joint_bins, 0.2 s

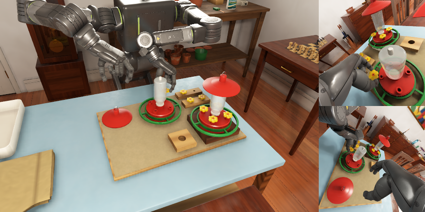R joints 139 63 -125 92 -47 66 135, 485 -305 1031, 1 -1 -100, 43 90 0, 62, tips 15 8 124, 24 85 126, 7 85 126, -10 40 66, -22 39 59. L joints 96 -6 -94 97 62 -115 158, 433 -81 892, 21 -14 -97, -57 -82 0, 17, tips 16 -25 124, 15 -67 125, 7 -45 63, -10 -43 56, -22 -42 51. Torso joints 224. Base. Camera 1129 -451 1405, -71 35 -61, 43 90 1

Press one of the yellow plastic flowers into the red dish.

128 128 128 128 128 128 128 166 128 128 128 128 128 128 128 128 128 128 128 128 128 128 128 128 125 126 115 123 141 108 4 128 127 128 129 130 127 128 128 128 128 128 128 128 128 128 128 128 128 128
